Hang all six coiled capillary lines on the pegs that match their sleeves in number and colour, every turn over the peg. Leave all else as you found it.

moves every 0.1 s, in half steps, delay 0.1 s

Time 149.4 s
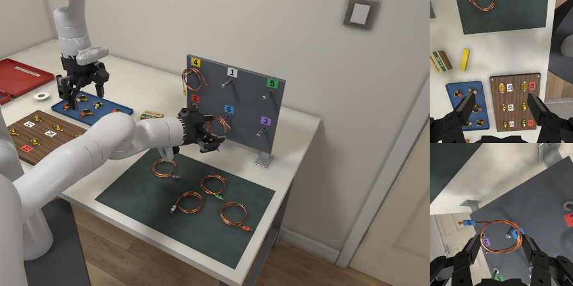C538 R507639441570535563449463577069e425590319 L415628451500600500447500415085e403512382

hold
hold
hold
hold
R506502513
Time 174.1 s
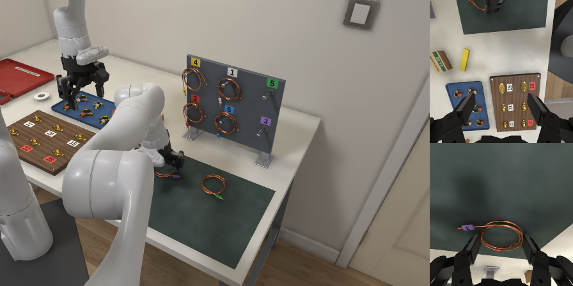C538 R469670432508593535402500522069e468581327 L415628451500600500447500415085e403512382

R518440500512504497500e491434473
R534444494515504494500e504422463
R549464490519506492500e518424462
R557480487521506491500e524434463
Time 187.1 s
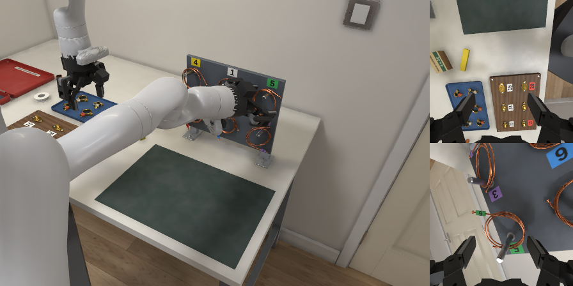C538 R537613437573532561450464579085e444572319 L415628451500600500447500415085e403512382

hold
hold
hold
hold
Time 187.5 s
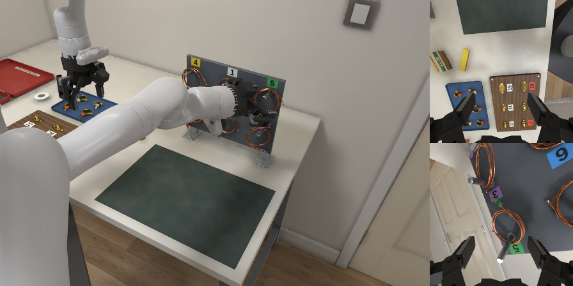C538 R538613437573532561450464579085e444572319 L415628451500600500447500415085e403512382

hold
hold
hold
R493500489500500500460
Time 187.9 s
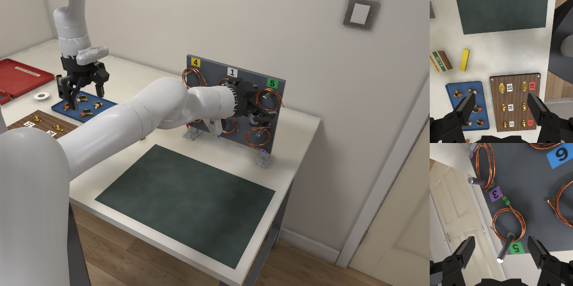C538 R538613437573532561450464579085e444572319 L415628451500600500447500415085e403512382

R485498474500500500460
R472494449502500500460
R466492434
R476496454500500500500
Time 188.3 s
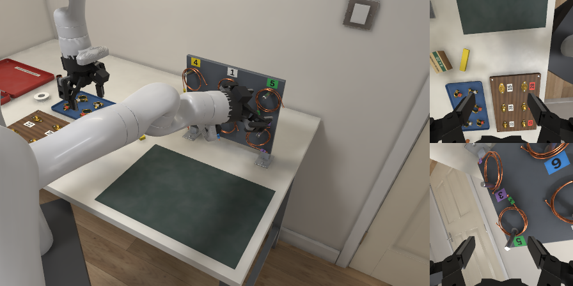C538 R533612428573531561450464579082e437569316 L415629451500600499447499415085e403512382

R494500485498502500460
R504502498498502500460e508492499
R498500502500500500467e512488499
Re512488499
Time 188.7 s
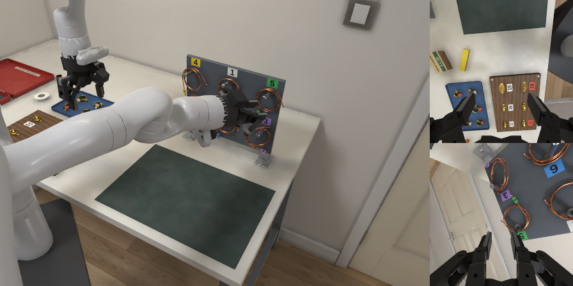C538 R531612425573532561450464579027e432565312 L415628451500600500447500415085e403512382

hold
Re512488497
Re516484496
Re514488496
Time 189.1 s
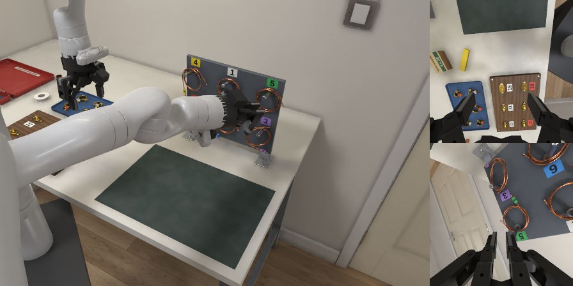C538 R531612425573532561450464579016e435563311 L415628451500600500447500415085e403512382

Re512488497
Re514488496
Re516486496
Re516486496
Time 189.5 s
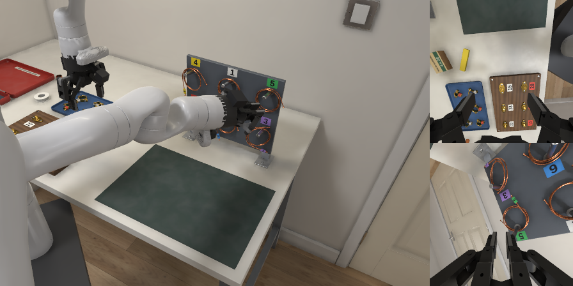C538 R531612425573532560450464579016e438560311 L415628451500600500447500415085e403512382

Re516488496
Re518488498
R497498490500500500540e507484491
R477502456500500500540e464480472
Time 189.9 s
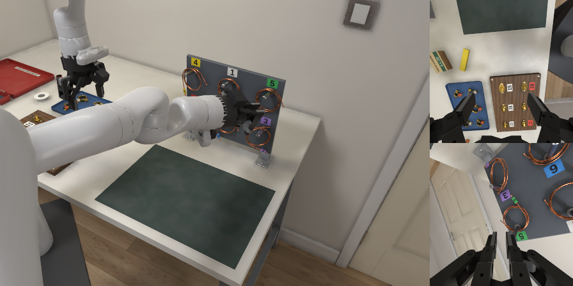C538 R531612424573532561450464579016e441558310 L415628451500600500447500415085e403512382

R457506427500500500540e426480454
R457504427500500500540
R475502445500500500540
R488504469500500500540
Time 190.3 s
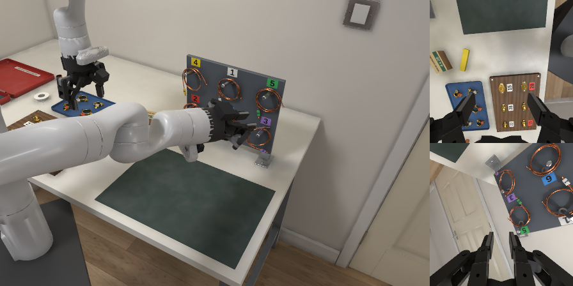C538 R523612411573532561450464579034e430554302 L415628451500600499447499415085e403512383

R495502489500502500540
R500500496500502500531
hold
hold
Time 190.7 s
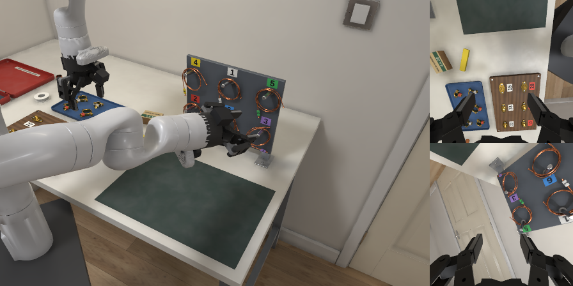C538 R523613408573532561450464579071e426554300 L415628451500600500447500415085e403512382

hold
hold
hold
hold
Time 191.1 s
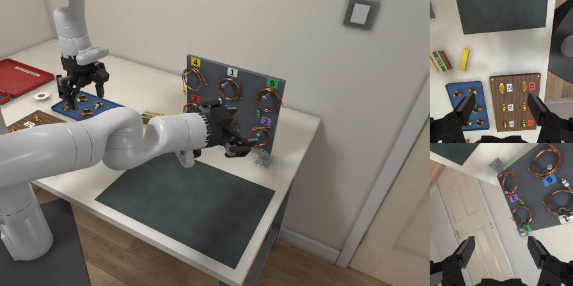C538 R522613408573532561450464579085e426553300 L415628451500600500447500415085e403512382

hold
hold
hold
hold
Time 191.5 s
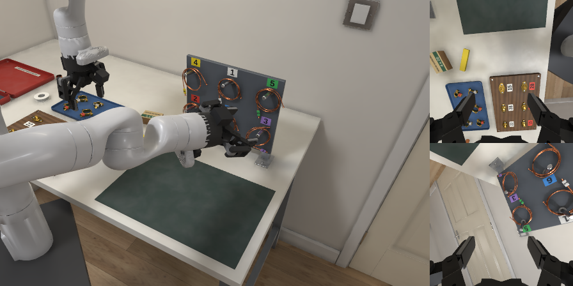C538 R522613408573532561450464579085e426553300 L415628451500600500447500415085e403512382

hold
hold
hold
hold
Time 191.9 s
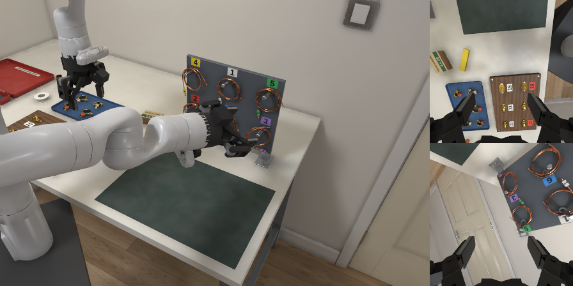C538 R522613408573532561450464579085e426553300 L415628451500600500447500415085e403512382

done
